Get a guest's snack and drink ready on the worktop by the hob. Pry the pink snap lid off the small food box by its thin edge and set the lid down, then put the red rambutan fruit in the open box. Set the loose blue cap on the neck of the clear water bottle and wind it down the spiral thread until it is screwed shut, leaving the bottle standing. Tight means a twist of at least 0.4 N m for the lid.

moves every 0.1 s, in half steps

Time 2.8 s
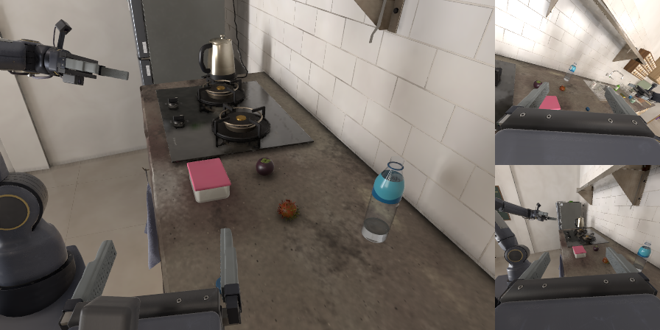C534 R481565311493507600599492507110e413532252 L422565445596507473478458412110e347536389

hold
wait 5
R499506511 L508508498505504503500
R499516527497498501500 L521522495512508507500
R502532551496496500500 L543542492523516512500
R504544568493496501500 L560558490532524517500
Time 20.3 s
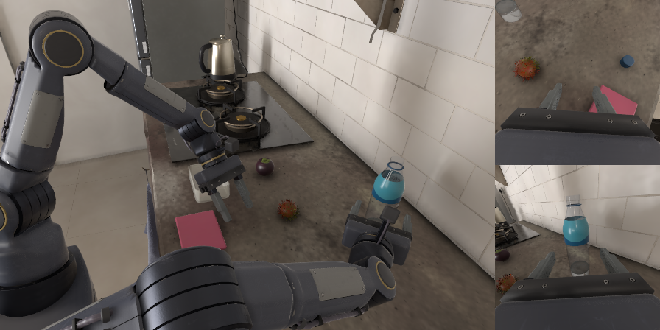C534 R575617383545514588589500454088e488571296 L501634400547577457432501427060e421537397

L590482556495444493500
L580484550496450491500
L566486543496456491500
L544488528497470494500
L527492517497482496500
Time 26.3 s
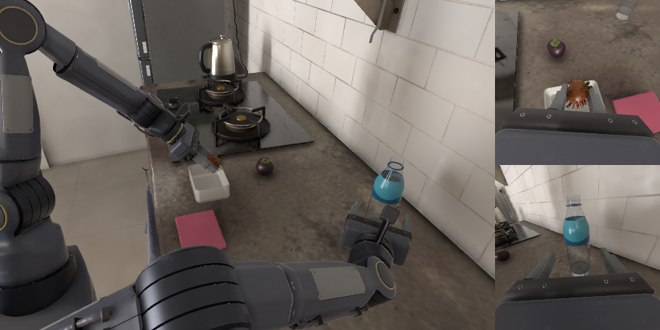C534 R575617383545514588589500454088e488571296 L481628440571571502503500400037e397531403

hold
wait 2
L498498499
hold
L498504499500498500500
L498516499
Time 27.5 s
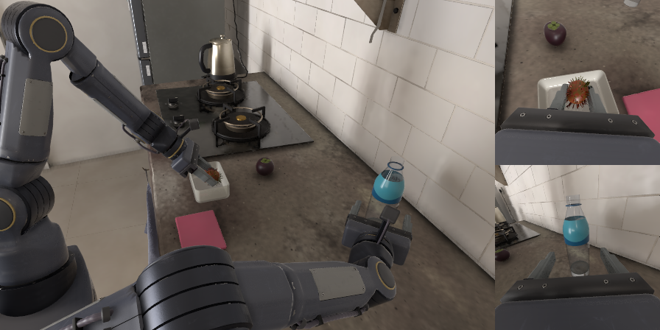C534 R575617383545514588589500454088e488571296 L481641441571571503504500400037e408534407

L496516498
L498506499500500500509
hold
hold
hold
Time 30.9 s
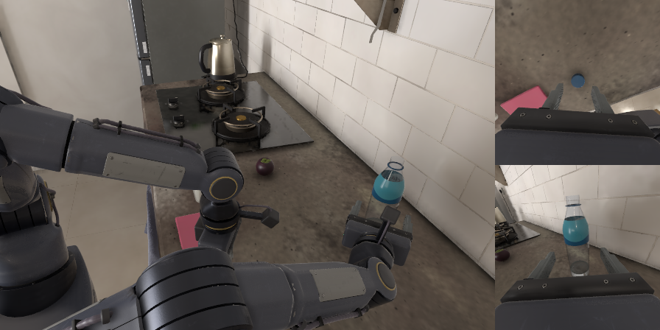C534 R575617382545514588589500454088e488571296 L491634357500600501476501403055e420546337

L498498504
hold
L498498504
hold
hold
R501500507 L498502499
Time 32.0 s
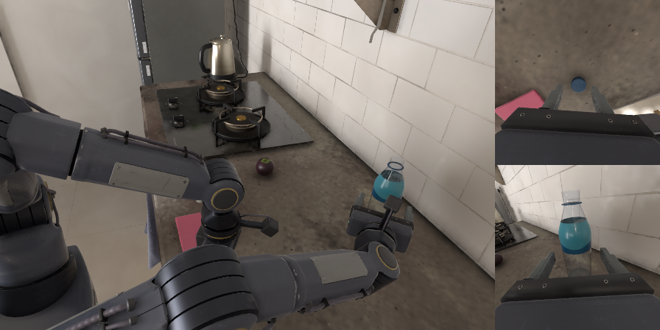C534 R580618392545514588589500454088e490579303 L491641357500600501476501403055e423547336

R523504546 L496528498
R521504545 L497526501
R517504536 L499520502
R510502528 L497514501
R504498514
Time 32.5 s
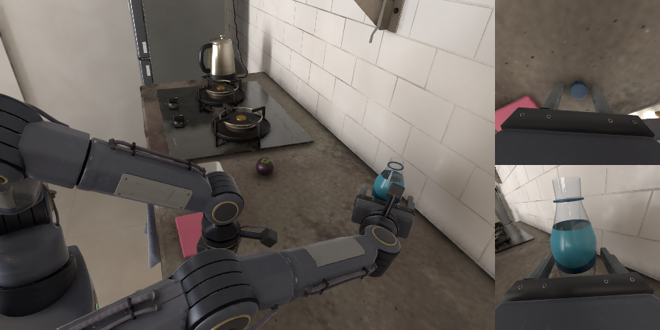C534 R585620402545514588589500455088e491593314 L491647357500600500476501403055e425549336

L498500499
hold
R496498498500500500461 L498500499500500500460
L497500501500500500460
L497498501500500500460
L497498501500500500460
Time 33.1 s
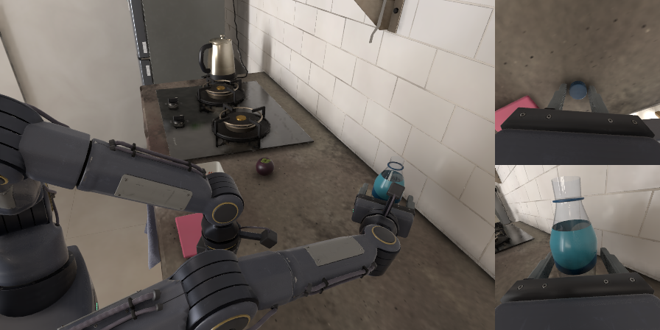C534 R585620402545514588589500454088e491594315 L491647357500600500476501403035e425550336

L498498499500500500465
hold
hold
hold
hold
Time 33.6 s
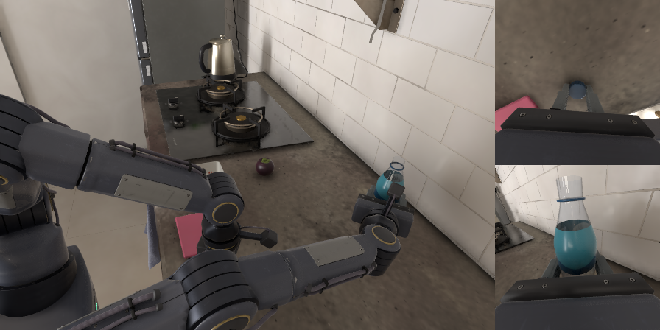C534 R585620402545514588589500454054e491594315 L491647357500600500476501403031e425550336

hold
hold
hold
R495500502
hold
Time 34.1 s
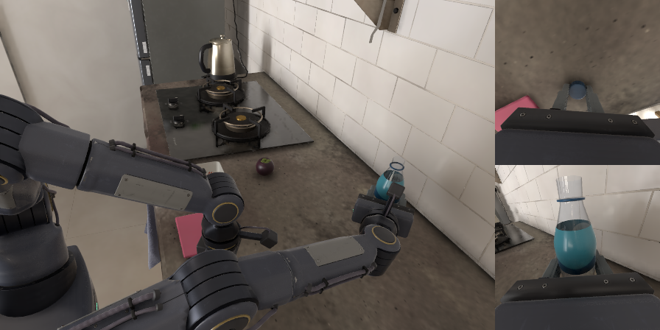C534 R585620402545514588589500454053e491594315 L491647357500600501476501403031e425550336

hold
R495500502
hold
hold
R490496501 L499478502
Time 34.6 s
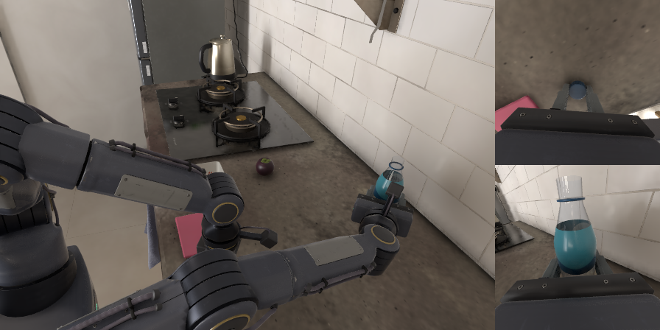C534 R585620402545514588589499454053e491593315 L491647357500600501476501403031e425550335

R484494500 L498456504500502500500
R471488498 L494428506500506500500
R461482497 L491410513500510500500
R448482495 L487400520500514500500
R437486495e488438473 L486400526500518500500
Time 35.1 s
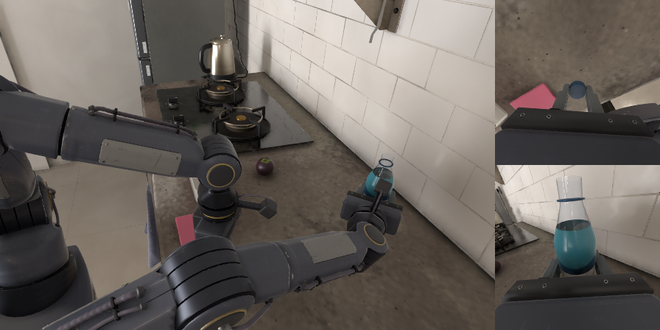C534 R577617402545514588589500454053e489581310 L490628359500600500470500405031e417542341

R428492495e483438468 L485398528500520500500
R421496495e483444468 L485400528499520502500
R417498493e481448469 L488400530500522500500
R417500493e477454479 L493408530502520501500
R416498495 L502414533502520501500
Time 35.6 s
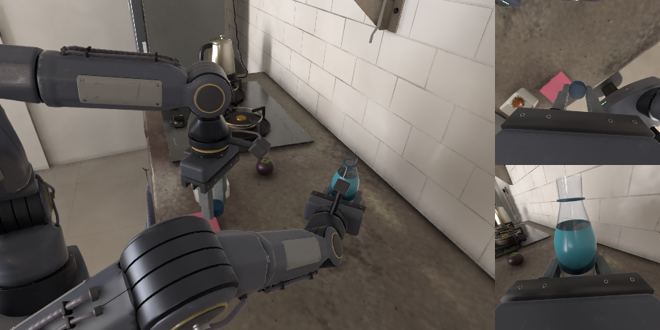C534 R557617400545514588589500454053e484566301 L487601367500600500452500412031e410534351

R419498494 L516426538500520500500
R421498495 L533442543500520500500
R416500495 L549452547500522500500
R419500494 L563466552500522500500
R421498494 L572476555500520500500
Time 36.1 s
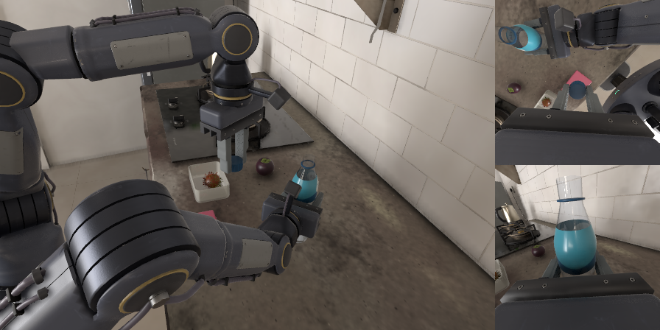C534 R535617398545514588589500454053e475554300 L498586379500600500435500424031e422536361

R429498496 L572486551500518500500
R438502496 L565496544500516500500
R449506497 L543510530499510497500
R461506497 L521524516499506497500
R467508498 L504524505
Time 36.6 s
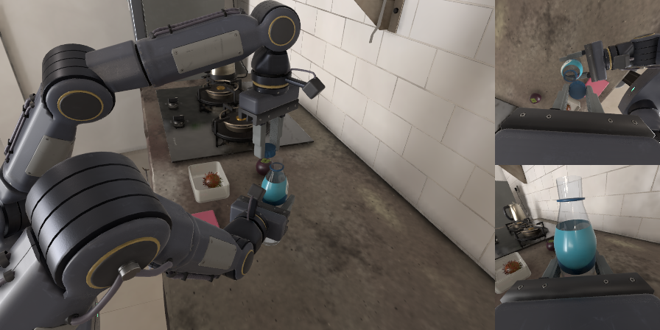C534 R520618397545514588589500454053e469549301 L512587390500600500426500432031e438545369

R474510497 L500520500
R480508498 L498510499
R485504499
R491502500
hold
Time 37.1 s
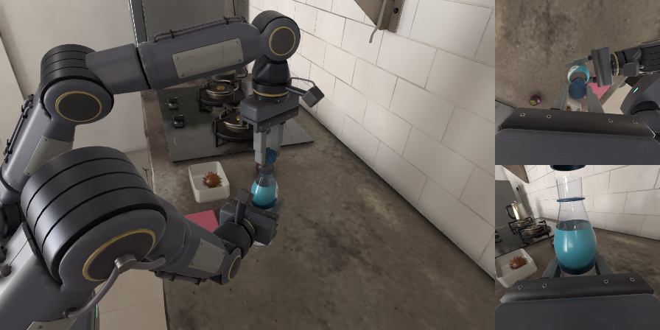C534 R516620397545514588589500454053e469549303 L512589390500600500426500432031e438545369

hold
hold
hold
hold
hold
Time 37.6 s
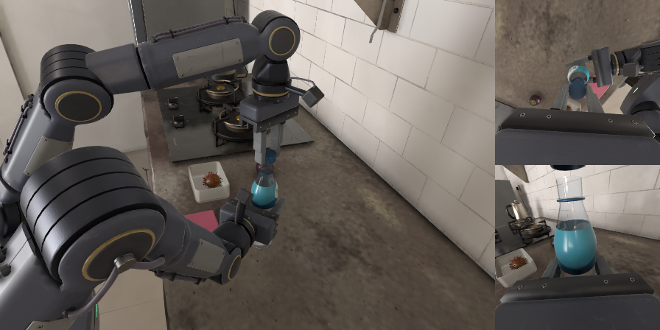C534 R516620397545514588589500454053e469549303 L512589390500600500426500432031e438545369

L496500498
hold
L498498499
hold
hold
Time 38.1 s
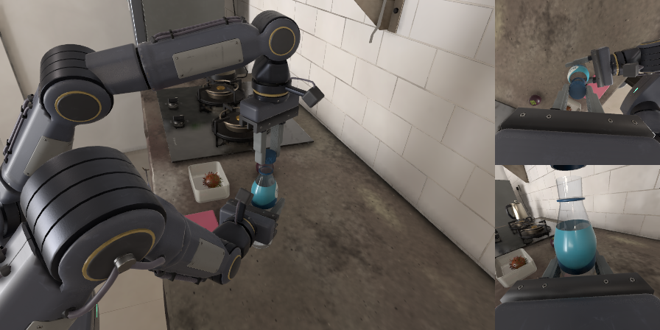C534 R516620397545514588589500454053e469549303 L512590390500600500426500432031e438545369

hold
L496502498
L496504498
L496506500e503504490
L496508500e503504490
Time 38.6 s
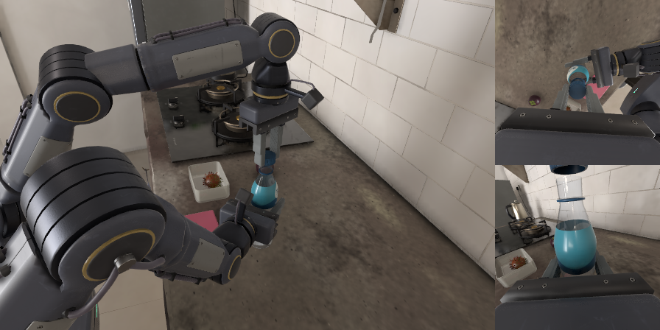C534 R516620397545514588589500454053e469549303 L512591390500600500426500432031e437545368

L496510498e501502494
L496510498e501502498
L498510499e503502499
L498510499
L498510499
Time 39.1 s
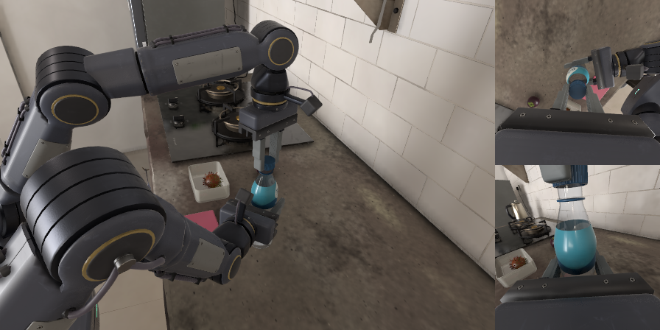C534 R516620397545514588589500454053e469549303 L512594389500600500426500432031e437545367

hold
hold
L498502499
hold
R498498499 L498498499500500500500
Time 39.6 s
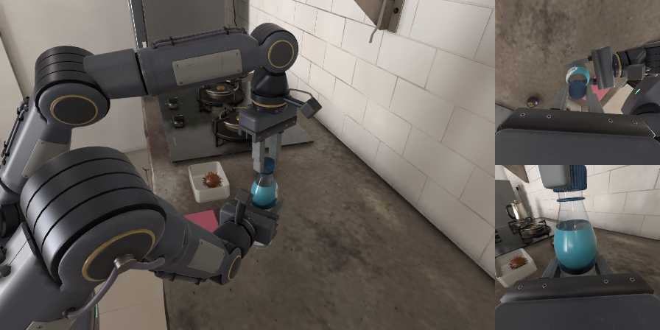C534 R516620397545514588589500454053e469549303 L512594389500600500426500432031e437545366

hold
hold
hold
hold
hold
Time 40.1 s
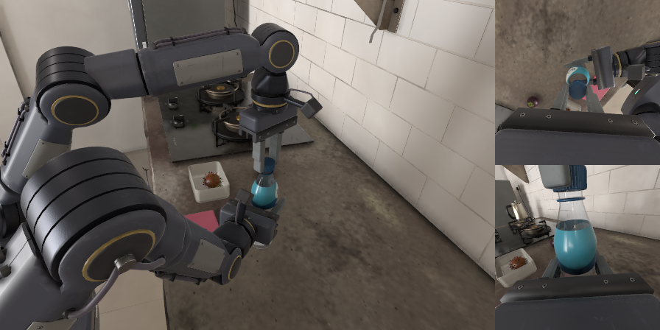C534 R516620397545514588589500454053e469549303 L512594389500600500426500432031e437545366

L498498499500524500500
L498500499500552500500
L497500501500580500500
L497500501500600500500
L497500501500610500500
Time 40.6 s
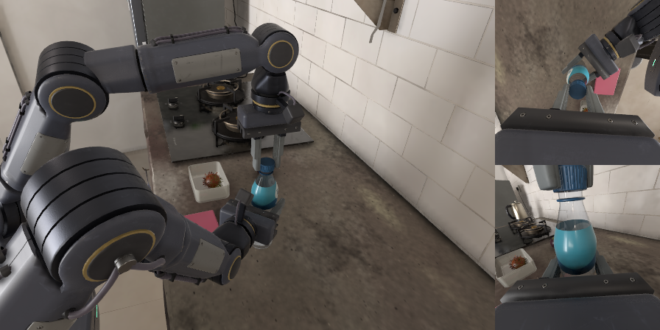C534 R516620396545514588589500454053e469549303 L512594389500600500402500481031e436544370

L498500499500608500500
L497500501500612500500
L498500499501612498500e499498515
L497500501501610498500
L498500499503610499500
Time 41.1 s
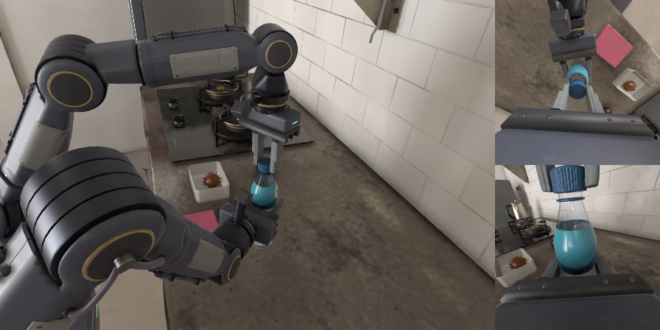C534 R516620397545514588589499454053e468549303 L512594389500600499432500573031e435542375

L498500499503612499500
L497500501503610499500
L497500501501610498500
L497500501501612498500
L497500501503610499500
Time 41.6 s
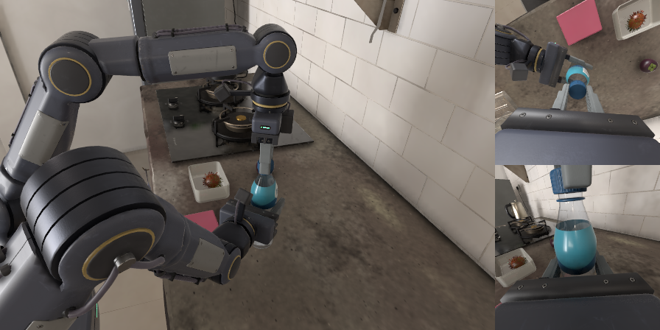C534 R516620397545514588589499454053e468549303 L512595389500600499528501596031e434542382

L498502499503610499500
L497502501501610498500e500500513
L499502502501610498500
L500502500501610498500
L500502500501610498500
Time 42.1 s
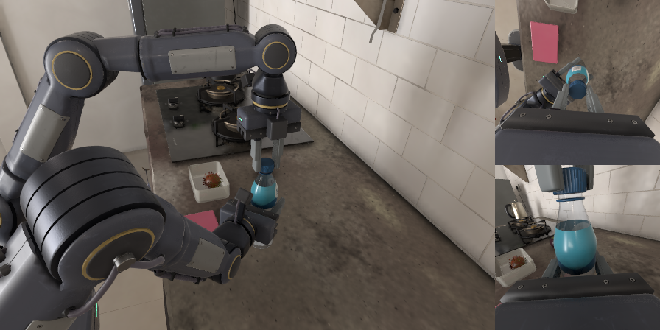C534 R516620397545514588589499454053e468549303 L512595389499600500597501526031e434542386

L498502499501610498500
L498502499501608498500
L498502499499598497500
L499502502499582497500
L500502500501560498500
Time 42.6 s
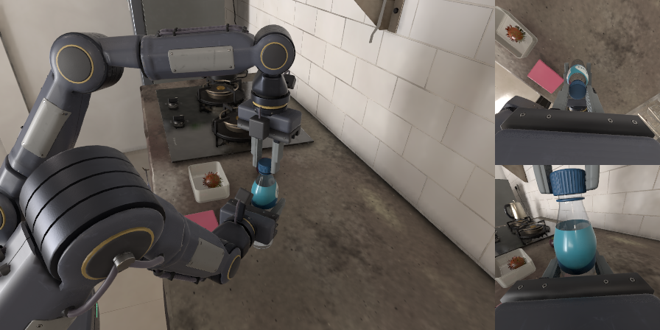C534 R516620397546514587588499453053e468549303 L512595389499600500580500440031e434543391

L498502499501542498500
L498502499501524498500
hold
hold
L498498499500500500500
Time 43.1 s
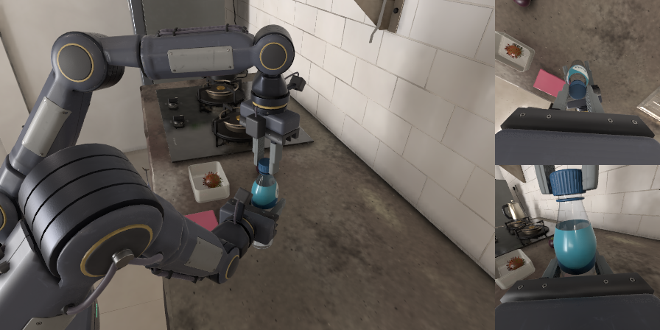C534 R516620397547514587588499452053e468549303 L512595389500600500569500427031e434543392

hold
hold
hold
R496498500500496500534 L496498498501502498529
hold
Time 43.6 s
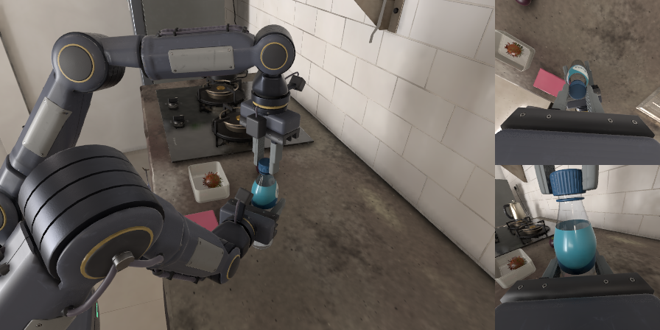C534 R516620397546514587588499453053e468549303 L512595389499600500570501428031e434543392

hold
L498500499500504500500
hold
hold
hold
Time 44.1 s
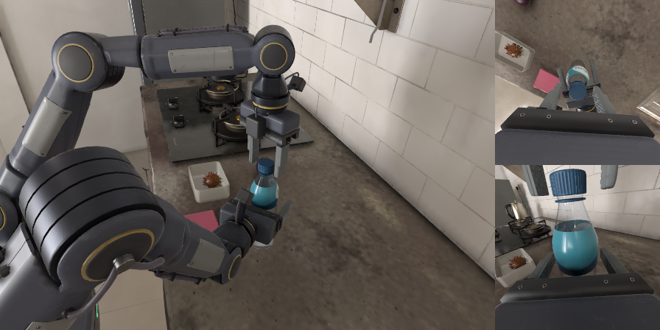C534 R516620397545514588589500454087e468549302 L512595389499600500569501427060e434543392

hold
L498496499
R493496492 L498484499500504500500
R487494482 L496470498
R479488463 L483458498
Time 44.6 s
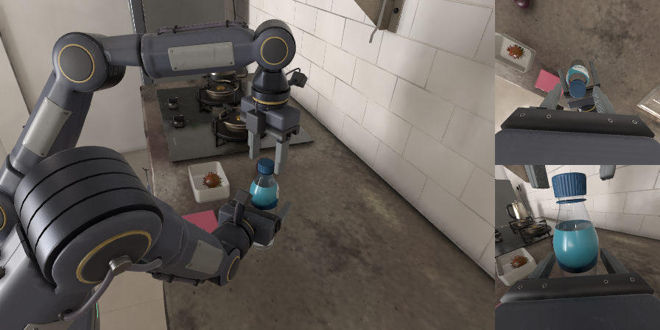C534 R515619395545514588589500455087e468548301 L512592389500600500567501426060e434543391

R471484445 L463452496
R462480432 L439456494
R460480431 L427470492
R468482442 L435480494
R477486458 L452486497
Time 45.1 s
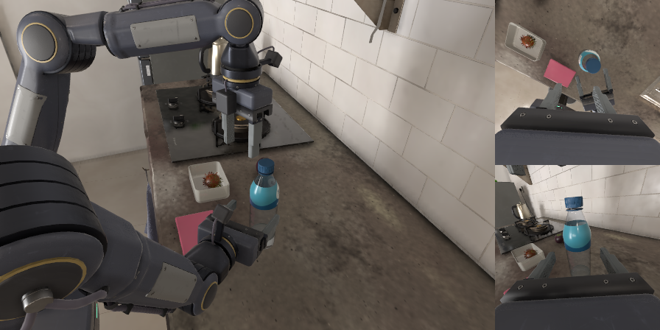C534 R506615379545514588589500455087e461541289 L498583388500600500567500426060e420536394

R487494477 L474492497500500500500
R495498493 L489496499
hold
hold
hold
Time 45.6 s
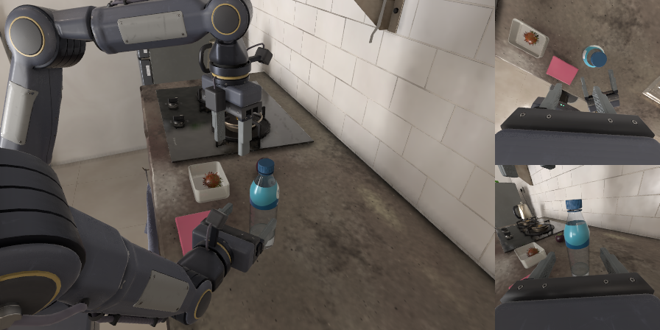C534 R505614376545514588589500455087e460540286 L494582388500600500567500426060e417534395

hold
hold
hold
hold
hold
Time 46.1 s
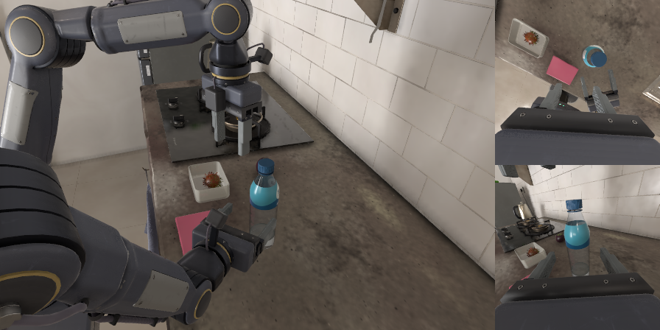C534 R505614376545514588589500455087e460540286 L494582388500600500567500426060e417534395

done
